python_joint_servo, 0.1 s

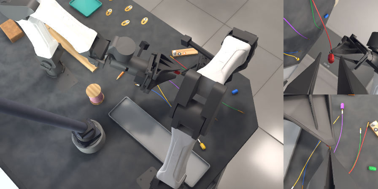R joints 17 27 85 81 56 71, 341 -77 121, -33 48 -81, 84 55 -2, 2. L joints 60 -2 143 -32 93 -69, 324 -51 120, 52 -79 -33, 45 -8 89, 36. Camera -44 -473 1073, 22 40 -89, 77 -64 -9
right.servo_j([0.303, 0.472, 1.476, 1.408, 0.982, 1.233])
right.gripper.move(0.002)
left.servo_j([1.038, -0.026, 2.493, -0.558, 1.618, -1.212])
left.gripper.move(0.036)

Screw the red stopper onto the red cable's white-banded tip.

right.gripper.move(0.000)
left.servo_j([1.005, -0.051, 2.440, -0.478, 1.586, -0.796])
